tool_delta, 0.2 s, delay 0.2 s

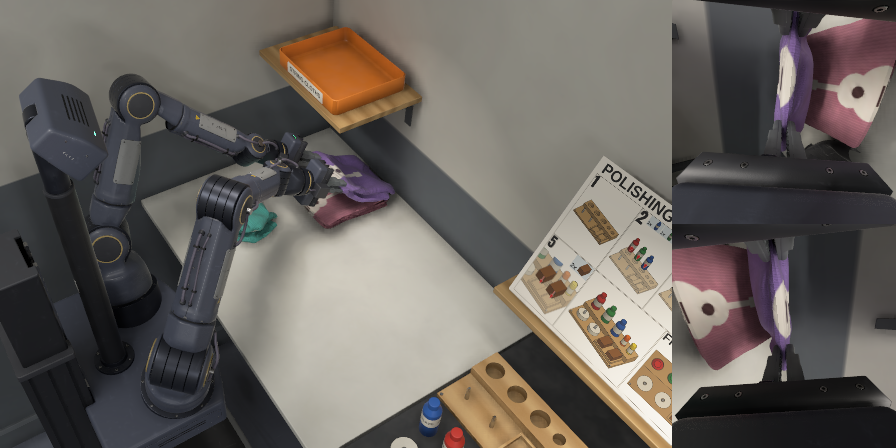R 46 1272 1378, 71 52 48, 43 -85 29, 6. L -21 1273 1480, 71 52 47, -43 85 -29, 7. Base. Camera 1404, 2 72 70, 100 -3 0

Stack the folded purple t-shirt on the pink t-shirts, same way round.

R499475495508500501498 L500525495492500500498 B500500500
